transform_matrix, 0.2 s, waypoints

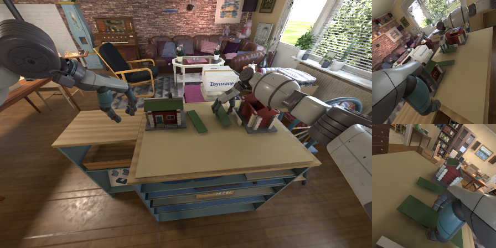R 851 -317 911, 0 0 -100, 1 100 0, 54, tips 22 20 153, 30 95 154, 6 95 154. L 601 176 1133, 0 0 -100, -76 65 0, 31, tips 21 -32 153, 30 -83 155, 6 -83 155. Base. Head -6 42. Camera 213 -9 1415, 74 -8 -67, -11 -99 0
right matrix: -1.000 0.007 -0.002 0.851 0.007 1.000 -0.002 -0.317 0.002 -0.002 -1.000 0.911; gripper: 0.054; thumb: 0.022 0.020 0.153; index: 0.030 0.095 0.154; middle: 0.006 0.095 0.154
left matrix: -0.649 -0.760 0.000 0.601 -0.760 0.649 0.000 0.176 0.000 0.000 -1.000 1.133; gripper: 0.031; thumb: 0.021 -0.032 0.153; index: 0.030 -0.083 0.155; middle: 0.006 -0.083 0.155
base: 0.000 0.000 0.000
head: -0.106 0.735

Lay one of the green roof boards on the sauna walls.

right matrix: -1.000 0.007 -0.003 0.851 0.007 1.000 -0.002 -0.317 0.003 -0.002 -1.000 0.916; gripper: 0.039; thumb: 0.023 0.038 0.150; index: 0.030 0.083 0.152; middle: 0.006 0.087 0.153
left matrix: -0.649 -0.761 0.000 0.601 -0.761 0.649 0.000 0.176 0.000 0.000 -1.000 1.133
